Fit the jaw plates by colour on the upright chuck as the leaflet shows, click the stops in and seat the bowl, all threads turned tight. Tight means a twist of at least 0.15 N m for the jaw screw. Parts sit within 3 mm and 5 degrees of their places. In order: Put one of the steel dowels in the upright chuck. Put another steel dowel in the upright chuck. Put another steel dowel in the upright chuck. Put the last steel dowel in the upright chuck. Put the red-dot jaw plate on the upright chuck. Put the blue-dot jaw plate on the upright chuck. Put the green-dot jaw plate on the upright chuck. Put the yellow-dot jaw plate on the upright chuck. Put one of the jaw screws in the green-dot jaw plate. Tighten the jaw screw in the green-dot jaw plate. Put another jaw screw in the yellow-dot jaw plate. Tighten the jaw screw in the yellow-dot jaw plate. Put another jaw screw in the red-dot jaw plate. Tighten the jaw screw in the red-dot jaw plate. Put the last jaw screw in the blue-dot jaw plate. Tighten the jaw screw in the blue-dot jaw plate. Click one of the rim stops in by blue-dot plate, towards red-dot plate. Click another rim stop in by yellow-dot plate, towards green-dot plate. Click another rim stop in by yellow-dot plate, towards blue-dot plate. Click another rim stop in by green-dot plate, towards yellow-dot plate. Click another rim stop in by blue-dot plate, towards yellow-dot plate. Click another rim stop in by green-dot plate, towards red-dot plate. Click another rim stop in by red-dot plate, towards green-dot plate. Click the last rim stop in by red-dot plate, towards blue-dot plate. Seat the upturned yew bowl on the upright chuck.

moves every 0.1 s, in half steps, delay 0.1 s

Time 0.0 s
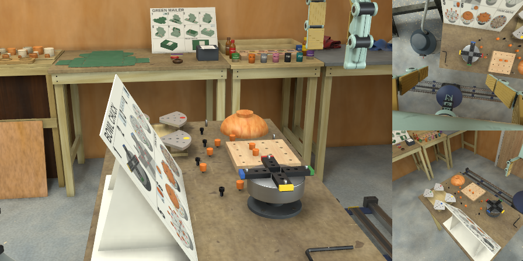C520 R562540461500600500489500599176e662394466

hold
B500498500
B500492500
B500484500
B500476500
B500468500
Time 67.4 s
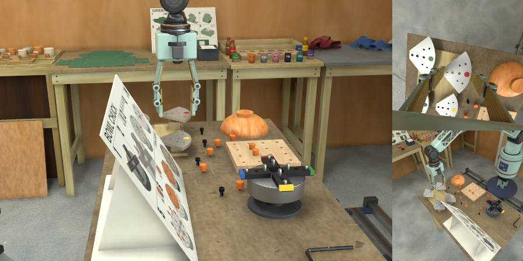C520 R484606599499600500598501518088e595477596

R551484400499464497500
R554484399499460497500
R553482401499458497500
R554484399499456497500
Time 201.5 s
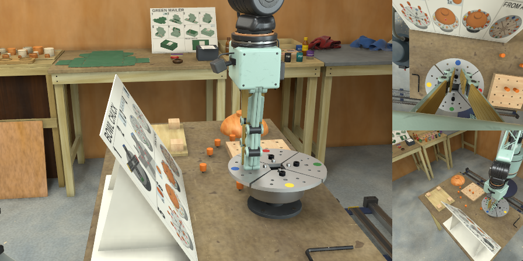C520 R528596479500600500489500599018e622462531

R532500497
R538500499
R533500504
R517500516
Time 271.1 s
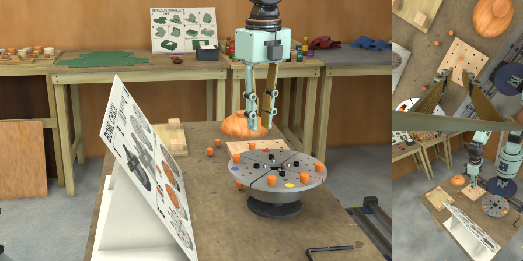C520 R541598545500600499587500549032e631439567

R486550540
R495550520
R499538506
R500522500
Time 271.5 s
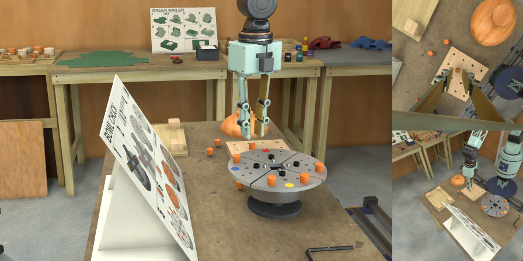C520 R538608553500600499587500549032e624444571

hold
hold
hold
hold
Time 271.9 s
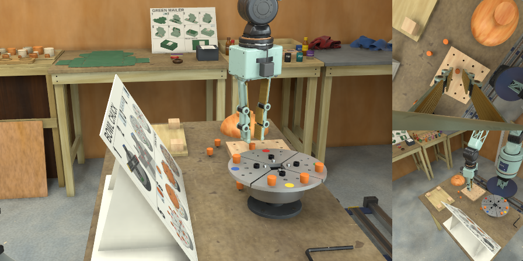C520 R538609553500600500587500549032e623445570

R498514499
R498524499
R500528500
R503520499
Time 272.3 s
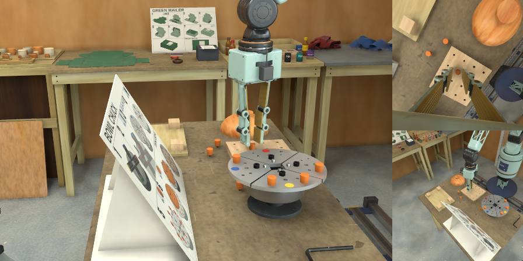C520 R538612553500600500587500549032e622446570

R500512500
R498508499
hold
R500500500498500499468
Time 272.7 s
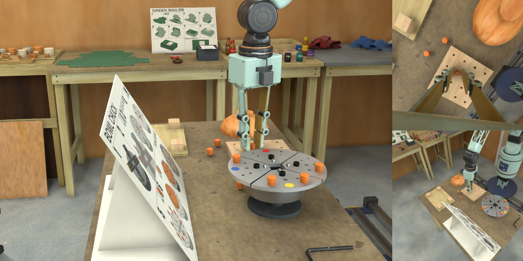C520 R538615553500600500587500549032e621448570

hold
hold
hold
hold
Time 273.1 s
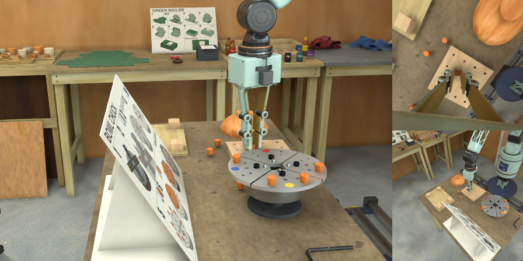C520 R538615553500600500587500549017e620448570

hold
R500496500
R501480498
R500458496
R497438483
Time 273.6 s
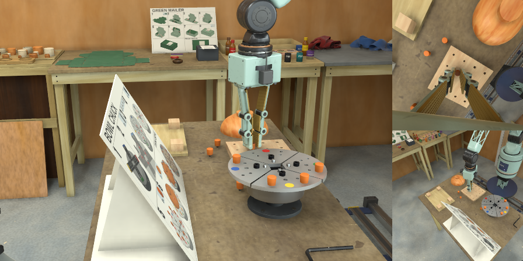C520 R538613553500600500587500549016e621447570

R493430466
R488438440
R485452416
R482470398
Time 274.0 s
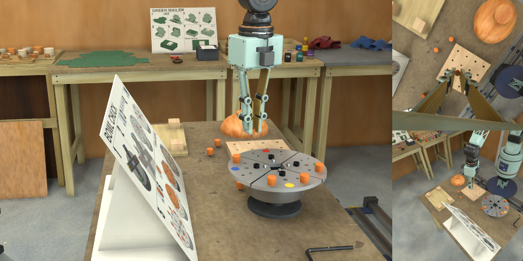C520 R537600546500600499587501549016e627442568

R480476388
R479478385
R479478385
R480478388
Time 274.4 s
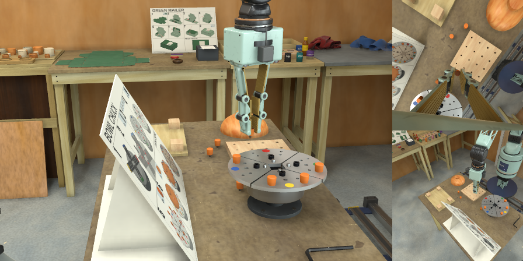C520 R533594524501600501587499549016e626446556

R478480387
R478478387
R479478385
R479478385
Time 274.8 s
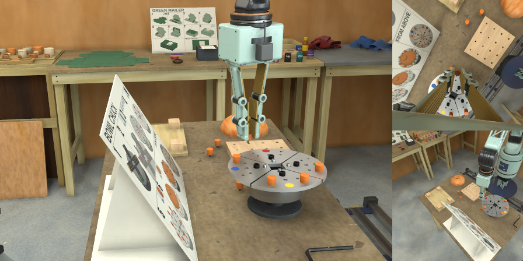C520 R529589501501600501587499549016e625452544

R479480390
R480488399
R483500416
R488522438
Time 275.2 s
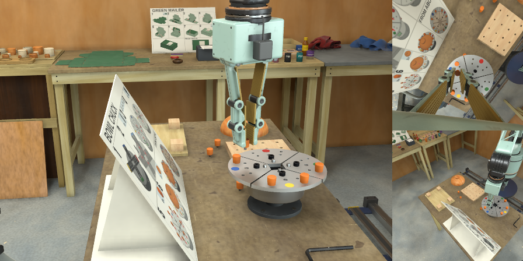C520 R525584479501600501587499549016e622461532

R492538459
R496542479
R497534492
R500518500
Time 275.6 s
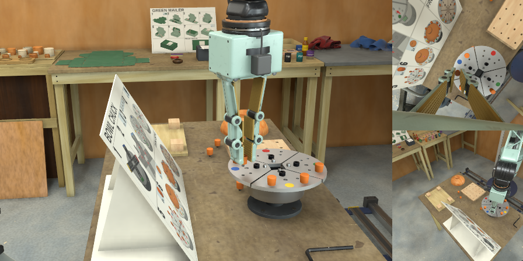C520 R523590469501600501587499549016e619468526

R499508502499502502500
hold
hold
hold
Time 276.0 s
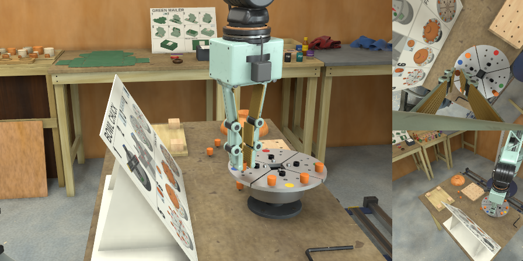C520 R523592469500600500588500548016e619468526

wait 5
R500502500
R503506499
R503508499
R500508500
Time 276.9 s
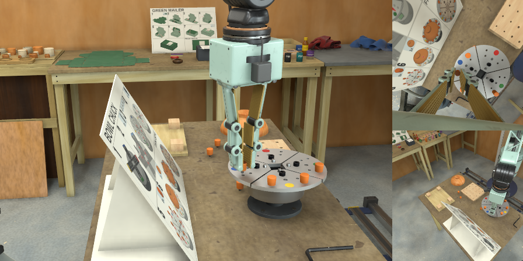C520 R523593469500600500588500548016e619468526

R500506500
R500506500
R500508500
R500512500
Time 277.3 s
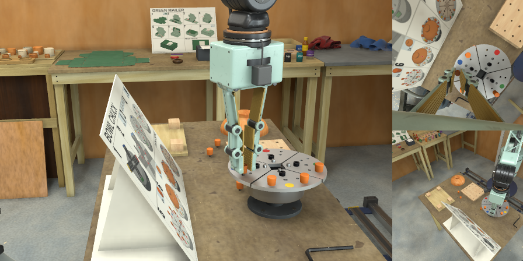C520 R524594469500600500588500548016e619469526

R500516500
R497514501
R497516501
R500522500
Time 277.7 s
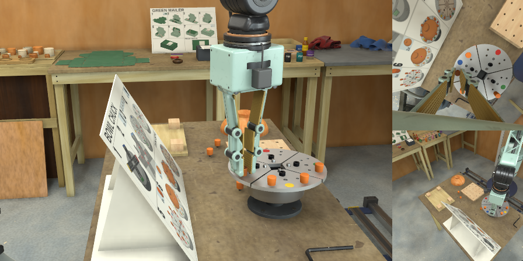C520 R524595469500600500588500548016e619469525

R498502499
hold
hold
hold
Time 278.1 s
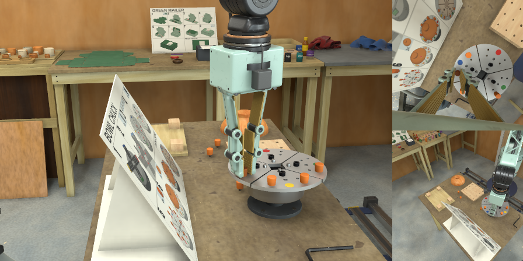C520 R524596469500600500588500548016e619470525

hold
hold
R497498501
R499496502
R499494502
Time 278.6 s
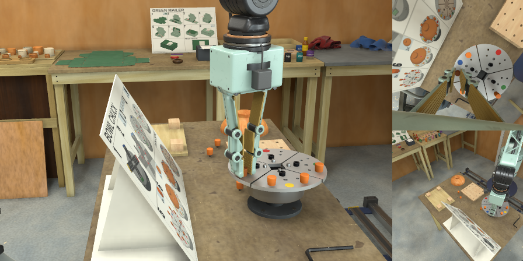C520 R524596469500600500588500548016e619469525

R497492501
hold
hold
R500500500
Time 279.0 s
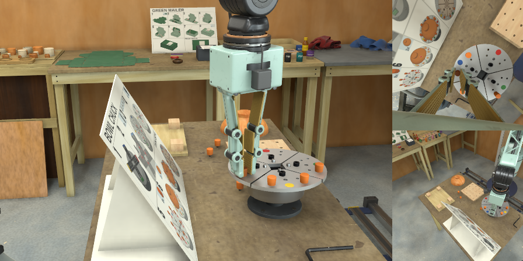C520 R524596469500600500588500548016e619469525

hold
hold
hold
R499500502500500500510
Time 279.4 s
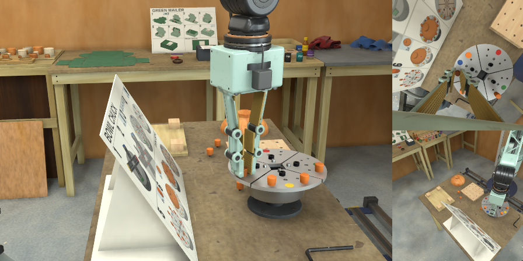C520 R524596469500600500588500548016e619469525

hold
hold
hold
R501492498
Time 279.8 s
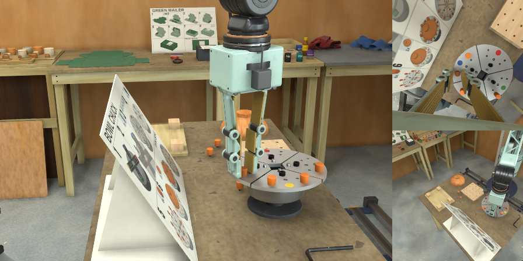C520 R524596469500600500588500548026e619469526

R500472500
R499452506
R496446523
R492456542
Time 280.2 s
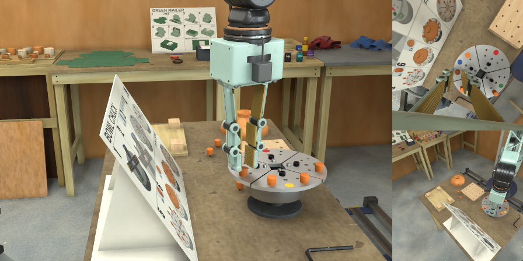C520 R524591470500600500588500548026e620467526

R487482564
R485506583501500498506
R481524601
R482528608
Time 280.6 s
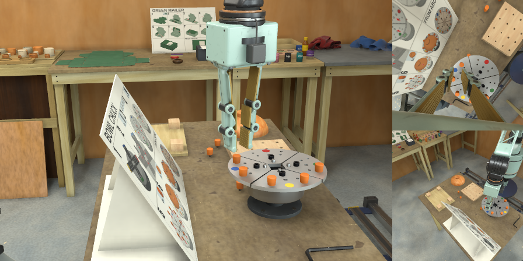C520 R521586482500600500588500548026e620462534

R480532614500500500500
R480532612
R480532612
R480532612
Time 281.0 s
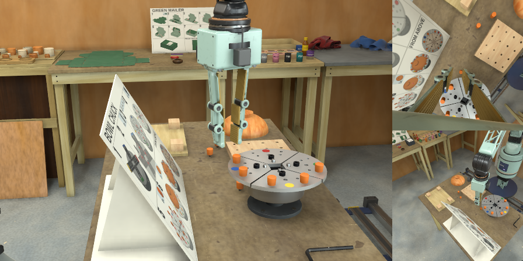C520 R517592504500600499588501548032e617460546

R480532614
R478530613
R480532612
R481532606
